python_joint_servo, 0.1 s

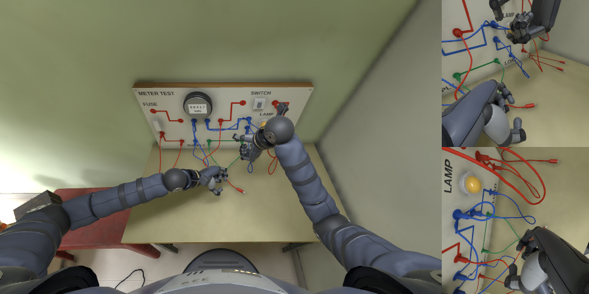R joints 26 15 -27 118 31 -103 157, 516 -60 221, 49 74 -46, -6 -50 -87, 16, tips 17 25 106, 17 69 107, 6 43 74, -10 40 66, -22 39 60. L joints 34 39 -72 112 36 -37 60, 409 -13 87, -21 -54 -82, -92 39 -1, 17, tips 17 -24 107, 17 -69 108, 7 -43 74, -10 -40 66, -22 -39 60. Torso joints 749. Base. Head 0 52. Camera 126 0 694, 62 0 -78, 0 -100 0
right.servo_j([0.448, 0.266, -0.471, 2.059, 0.544, -1.805, 2.736])
right.gripper.move(0.016)
right.move_thumb(0.017, 0.025, 0.106)
right.move_index(0.017, 0.069, 0.107)
right.move_middle(0.006, 0.043, 0.074)
right.move_ring(-0.010, 0.040, 0.066)
right.move_little(-0.022, 0.039, 0.060)
left.servo_j([0.587, 0.689, -1.248, 1.949, 0.620, -0.641, 1.049])
left.gripper.move(0.017)
left.move_thumb(0.017, -0.024, 0.107)
left.move_index(0.017, -0.069, 0.108)
left.move_middle(0.007, -0.043, 0.074)
left.move_ring(-0.010, -0.040, 0.066)
left.move_little(-0.022, -0.039, 0.060)
torso.move(0.749)
base.move(0.000, 0.000, 0.000)
head.move(0.000, 0.901)

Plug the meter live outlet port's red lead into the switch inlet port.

right.servo_j([0.309, 0.360, -0.353, 2.193, 0.646, -1.764, 2.694])
right.gripper.move(0.017)
right.move_index(0.018, 0.070, 0.107)
left.servo_j([0.626, 0.556, -1.298, 1.806, 0.629, -0.635, 0.993])
left.move_middle(0.007, -0.043, 0.075)
left.move_ring(-0.010, -0.040, 0.067)
left.move_little(-0.021, -0.039, 0.060)
head.move(-0.001, 0.901)
